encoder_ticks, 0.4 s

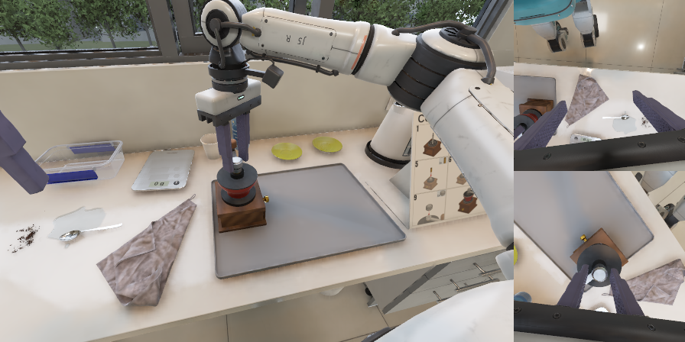R joints 107 29 -92 81 -76 98 -156, 512 -145 185, 0 1 -100, -48 88 1, 42. L joints 139 38 -102 97 130 -104 59, 380 179 331, 0 0 -100, 0 100 0, 128. Torso joints 289. Base. Camera 148 -35 468, 70 -31 -64, -41 -91 0
3268,2374,1000,2970,1187,3165,277,42,3630,2485,885,3147,3529,860,2722,128,289,0,0,2048

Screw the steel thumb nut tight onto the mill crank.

3267,2374,1000,2971,1187,3165,271,2,3630,2485,885,3147,3529,860,2722,128,288,0,0,2048
